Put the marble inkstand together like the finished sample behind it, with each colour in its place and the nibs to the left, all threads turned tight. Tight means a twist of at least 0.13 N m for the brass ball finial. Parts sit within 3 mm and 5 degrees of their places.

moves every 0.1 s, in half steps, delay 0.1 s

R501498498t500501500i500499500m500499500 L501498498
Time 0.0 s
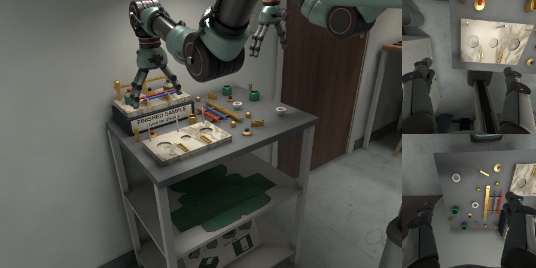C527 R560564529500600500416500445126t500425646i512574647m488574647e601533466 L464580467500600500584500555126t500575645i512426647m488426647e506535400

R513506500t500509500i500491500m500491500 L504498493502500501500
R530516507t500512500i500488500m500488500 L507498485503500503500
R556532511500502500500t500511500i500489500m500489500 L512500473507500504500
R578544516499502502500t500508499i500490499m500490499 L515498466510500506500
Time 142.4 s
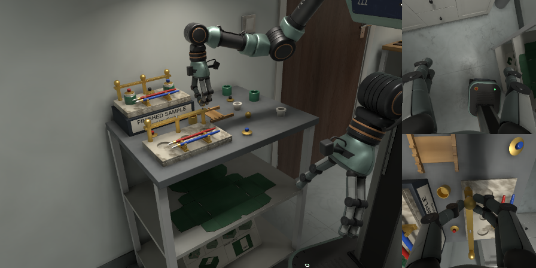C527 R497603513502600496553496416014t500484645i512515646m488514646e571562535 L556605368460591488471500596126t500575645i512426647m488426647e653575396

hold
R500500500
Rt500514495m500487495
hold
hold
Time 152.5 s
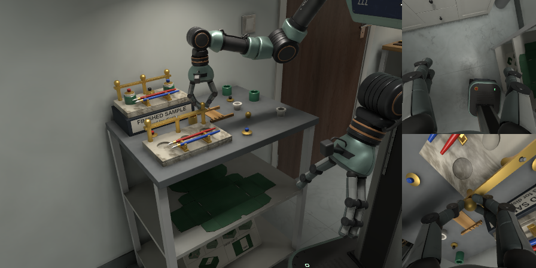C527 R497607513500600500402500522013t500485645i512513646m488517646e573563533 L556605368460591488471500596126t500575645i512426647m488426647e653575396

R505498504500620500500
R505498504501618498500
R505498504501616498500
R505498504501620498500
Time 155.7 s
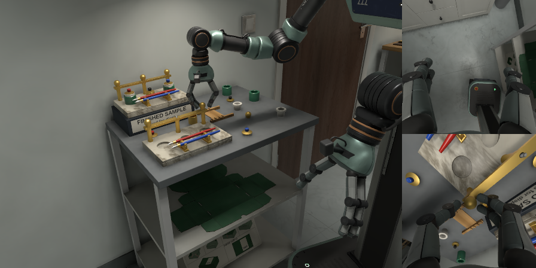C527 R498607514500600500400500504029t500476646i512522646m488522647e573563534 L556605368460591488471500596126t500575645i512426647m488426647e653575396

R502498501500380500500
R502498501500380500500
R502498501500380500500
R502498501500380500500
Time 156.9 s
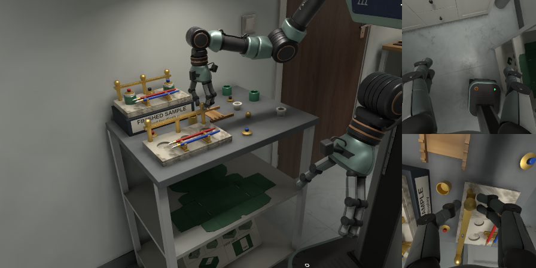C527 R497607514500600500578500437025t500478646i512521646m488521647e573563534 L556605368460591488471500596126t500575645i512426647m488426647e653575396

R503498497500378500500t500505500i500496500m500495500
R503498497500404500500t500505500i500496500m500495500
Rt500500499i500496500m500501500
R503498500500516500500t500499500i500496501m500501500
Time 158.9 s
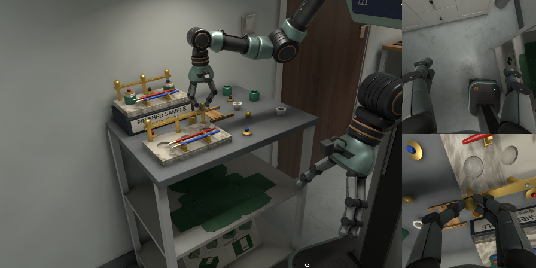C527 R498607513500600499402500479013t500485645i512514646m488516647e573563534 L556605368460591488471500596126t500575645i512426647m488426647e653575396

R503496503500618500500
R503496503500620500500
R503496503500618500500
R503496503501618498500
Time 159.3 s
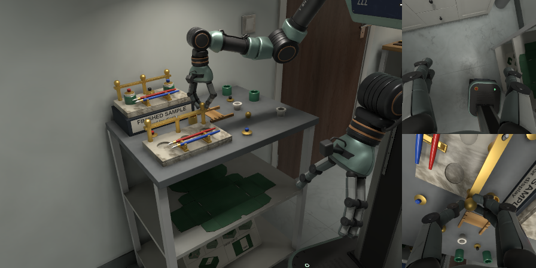C527 R497607513500600500413500549013t500485645i512514646m488516647e573563533 L555605368460591488471500596126t500575645i512426647m488426647e653575396

R503496503501618498500
R503496503500620500500
R505496504500618500500
R505496504500616500500
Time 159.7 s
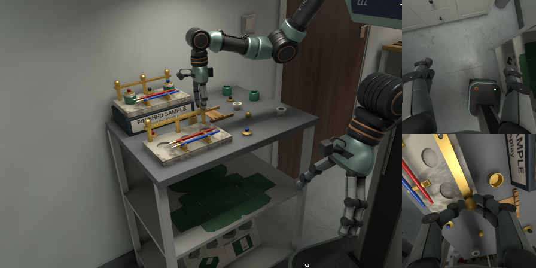C527 R497607513500600499488501599013t500485645i512514646m488516647e573563533 L555605368460591488471500596126t500575645i512426647m488426647e653575396

R505496504501618498500
R506496502501620498500
R504496501501618498500
R504496501500594500500t500508497i500496498m500493497
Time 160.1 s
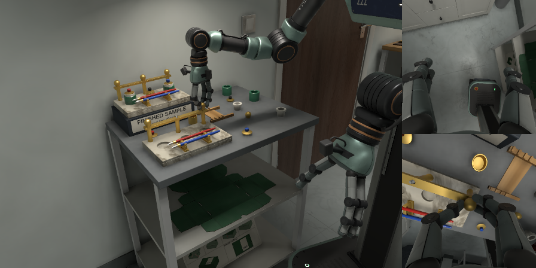C527 R496607513500600500565500576013t500484645i512513646m488515646e573563533 L555605368460591488471500596126t500575645i512426647m488426647e653575396

R506496500500552500500t500499500i500500501m500499500
R506496500500520500500t500498500i500502500m500502500
Rt500498500i500503500m500503500
Rt500498500i500504500m500504500
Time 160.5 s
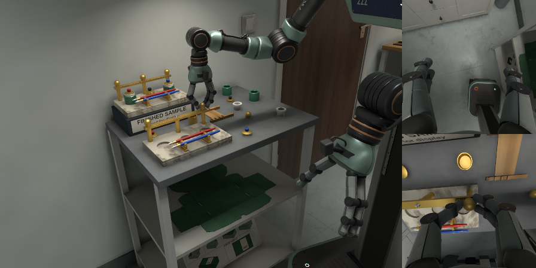C527 R497607513500600500587500550018t500481646i512515646m488516647e573563533 L556605368460591488471500596126t500575645i512426647m488426647e653575396

Rt500496500i500506500m500505500
Rt500495499i500506500
Rt500497499m500503500
R503498500500496500500t500499500
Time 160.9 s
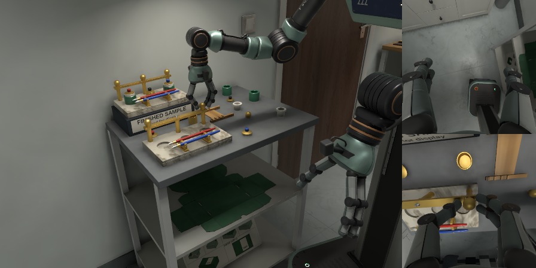C527 R497607513500600500587500550027t500477645i512521646m488521647e573563533 L556605368460591488471500596126t500575645i512426647m488426647e653575396

R503498500500458500500
R503498500500414500500i500501501
R504498498500388500500
R504496498500384500500
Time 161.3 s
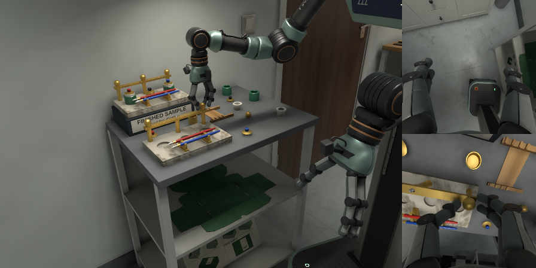C527 R497607513500600500562500579029t500477646i512523646m488522647e573563533 L556605368460591488471500596126t500575645i512426647m488426647e653575396

R504496498499380502500
R503498500499380502500
R504498501500382500500
R504498501500380500500
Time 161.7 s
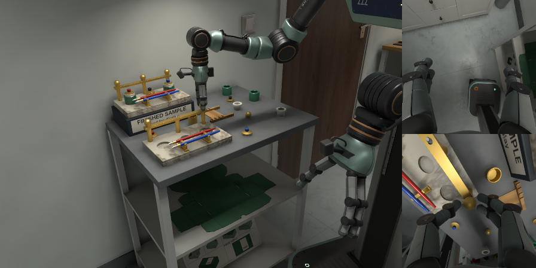C527 R497607513500600500484500599029t500477646i512523647m488522647e573563533 L556605368460591488471500596126t500575645i512426647m488426647e653575396

R504498501500380500500
R503498503500382500500
R503498503500382500500
R503498503500380500500
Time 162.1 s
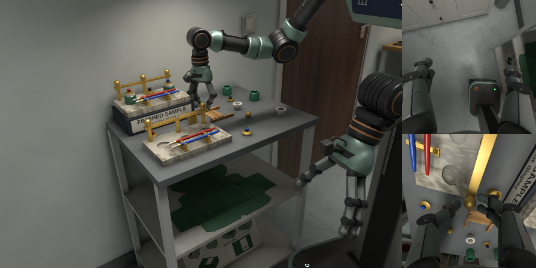C527 R498607513500600500416500554029t500477646i512523647m488522647e573563533 L556605368460591488471500596126t500575645i512426647m488426647e653575396

R504498501500380500500
R502498501500382500500
R502498501500380500500
R502498501500382500500
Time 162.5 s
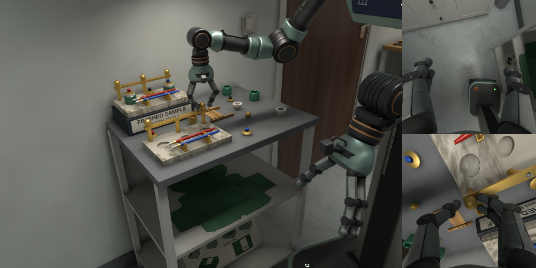C527 R498607514500600500401500484029t500477646i512523647m488522647e573563534 L556605368460591488471500596126t500575645i512426647m488426647e653575396

R502498501500380500500
R500498500500380500500
R500498500500382500500
R500498500500382500500
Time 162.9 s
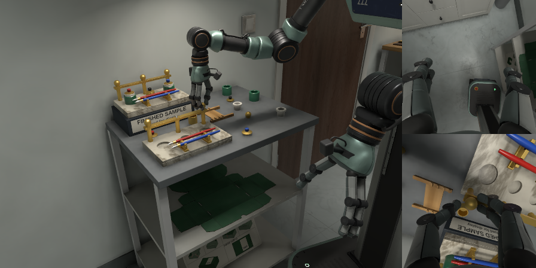C527 R497607514500600500455500411029t500477646i512523647m488522647e573563534 L556605368460591488471500596126t500575645i512426647m488426647e653575396

R500498500500382500500
R500498500500380500500
R501496498500382500500
R501496498500382500500t500504500i500496500m500497500
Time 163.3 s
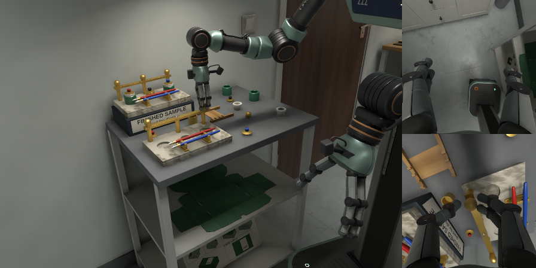C527 R497607514500600500526500403029t500477646i512523647m488522647e573563534 L556605368460591488471500596126t500575645i512426647m488426647e653575396

R500498497500382500500t500505500i500494500m500495500
R500498497500382500500t500505500m500495500
R503498497500382500500t500505500i500494500m500495500
R503498497500388500500t500505500i500494500m500495500
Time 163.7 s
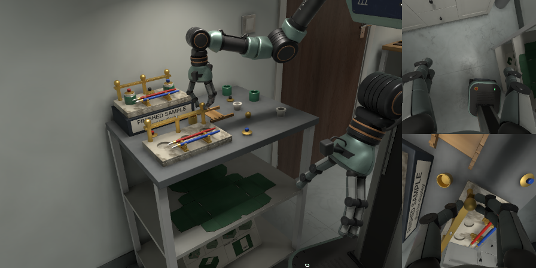C527 R497607514500600500593500463020t500481646i512518647m488518647e573563533 L556605368460591488471500596126t500575645i512426647m488426647e653575396

R504498498500426500500t500501500i500494500m500500499
R503496500500478500500t500502499i500499499m500499499
R503496500500540500500t500507497i500495498m500495498
R502498501500586500500t500513495i500493497m500491498
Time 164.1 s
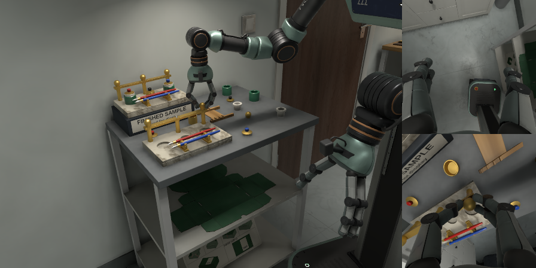C527 R497607514500600500600500502017t500482646i512515647m488517646e573563533 L556605368460591488471500596126t500575645i512426647m488426647e653575396

R502498501500612500500t500514495i500492497
R503496503502618501500t500512495i500492497m500491497
R504496501502616501500t500512495i500491496
R504498501500620500500m500490496
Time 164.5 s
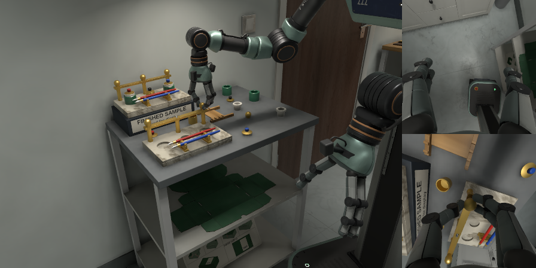C527 R497607514500600500574500432014t500484645i512514647m488516647e573563534 L556605368460591488471500596126t500575645i512426647m488426647e653575396

R504496501500620500500t500513495i500490496m500489496
R504496501500618500500
R504496501502618501500t500514494i500489496m500488496
R504496501500616500500t500516493m500487495
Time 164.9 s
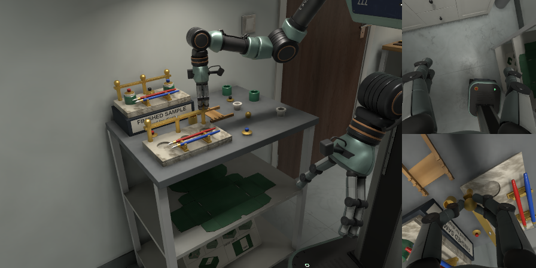C527 R497607514500600500500500400014t500484645i512514646m488516646e573563534 L556605368460591488471500596126t500575645i512426647m488426647e653575396

R504496501500618500500i500488495
R503496503500618500500
R502496501502618501500t500515493
R502496501501618498500
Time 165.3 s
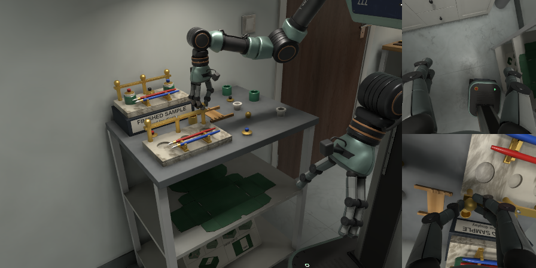C527 R498607513500600500427500432013t500485645i512514646m488516646e573563534 L556605368460591488471500596126t500575645i512426647m488426647e653575396

R503496503500620500500
R503496503500620500500
R503496503502618501500
R503496503501616498500
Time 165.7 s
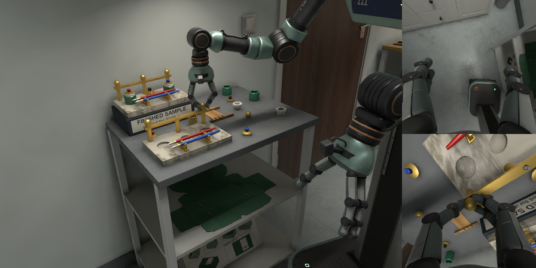C527 R498607513500600500400500498013t500485645i512514646m488516646e573563534 L555605368460591488471500596126t500575645i512426647m488426647e653575396

R503496503501618498500
R503496503500618500500
R503496503500618500500
R505496504500618500500
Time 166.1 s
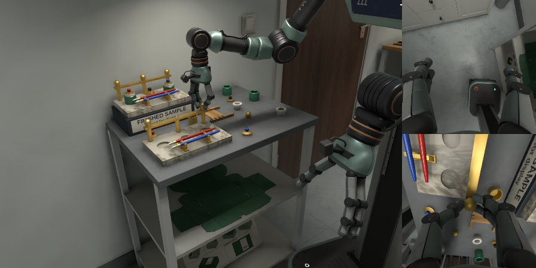C527 R497607513500600500438500578013t500484645i512514646m488516646e573563533 L555605368460591488471500596126t500575645i512426647m488426647e653575396

R505496504501620498500
R506496502501620498500
R504496501501618498500
R504496501500618500500
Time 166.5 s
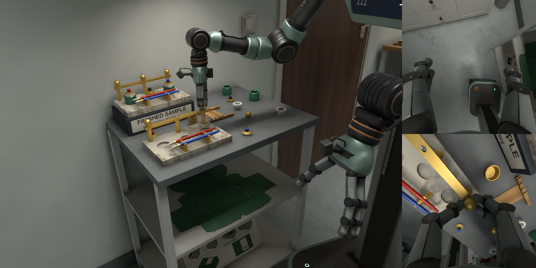C527 R497607513500600500516500599013t500484645i512513646m488515646e573563533 L555605368460591488471500596126t500575645i512426647m488426647e653575396

R504496501500618500500
R504496501500614500500t500513495i500491497m500490497
R504496501500582500500t500505498i500497499m500496499
R506496500500540500500t500499500i500501500m500501500
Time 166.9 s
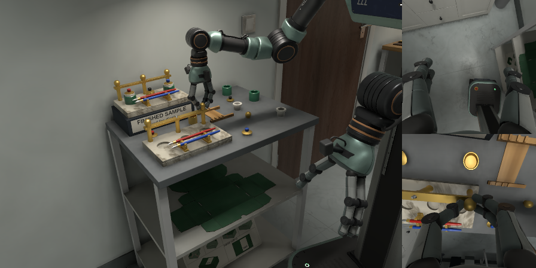C527 R496607513500600499581500558014t500484645i512513646m488515646e573563533 L555605368460591488471500596126t500575645i512426647m488426647e653575396

R506496500500512500500t500498500i500502500m500502500
Rt500498500i500504500m500504500
Rt500497500i500504500m500505500
Rt500495499i500507500
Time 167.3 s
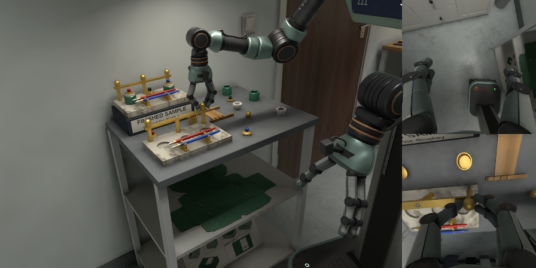C527 R497607513500600499587500550020t500480646i512516646m488518646e573563533 L556605368460591488471500596126t500575645i512426647m488426647e653575396

Rm500503500
Rt500498500m500502500
R501498498500478500500
R501498498500436500500
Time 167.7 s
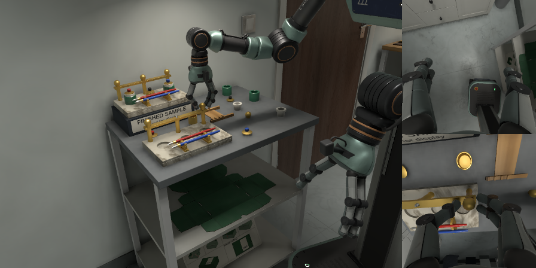C527 R497607513500600499586500551029t500476645i512522646m488522646e573563533 L556605368460591488471500596126t500575645i512426647m488426647e653575396

R504498498500400500500
R504498498500382500500
R504498498500380500500
R504498501500380500500
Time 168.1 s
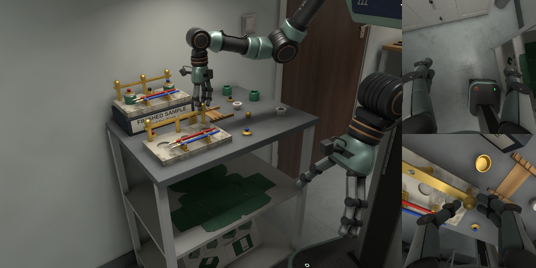C527 R497607513501600500535500594029t500476646i512522646m488522646e573563533 L556605368460591488471500596126t500575645i512426647m488426647e653575396

R504498501500380500500
R504498501499382502500
R504496501499382502500
R504496501500382500500
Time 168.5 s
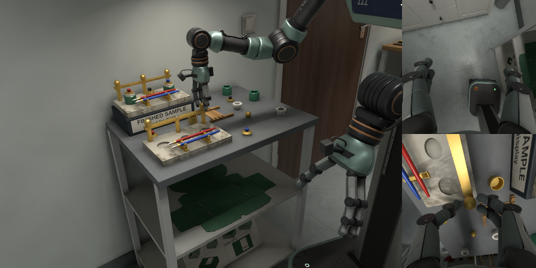C527 R498607513500600500453500588029t500476646i512522646m488522646e573563533 L556605368460591488471500596126t500575645i512426647m488426647e653575396

R504498501500382500500
R502500501500380500500
R503498503500382500500
R502498501500380500500
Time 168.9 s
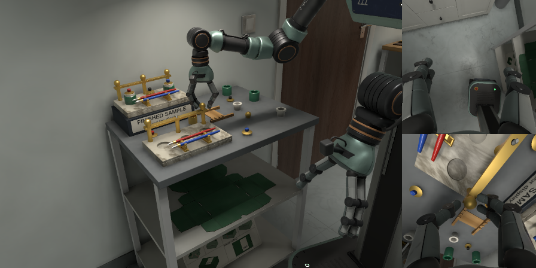C527 R498607514500600500403500526029t500476646i512522646m488522646e573563534 L556605368460591488471500596126t500575645i512426647m488426647e653575396

R502498501500380500500
R502498501500380500500
R502498501500382500500
R502498501500382500500
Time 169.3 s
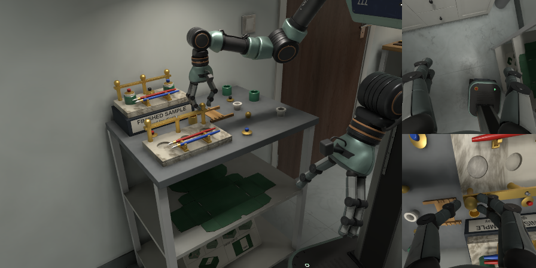C527 R498607514500600500416500445029t500477646i512522646m488522646e573563534 L556605368460591488471500596126t500575645i512426647m488426647e653575396

R502498501500380500500
R500498500500382500500
R500498500500382500500
R498498499500380500500
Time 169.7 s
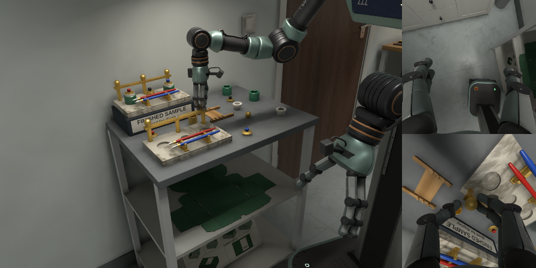C527 R497607514500600500485500401029t500477646i512522646m488522646e573563534 L556605368460591488471500596126t500575645i512426647m488426647e653575396

R500496497500382500500
R500496497500380500500
R501496498500380500500t500506500i500495500m500495500
R501498498500382500500
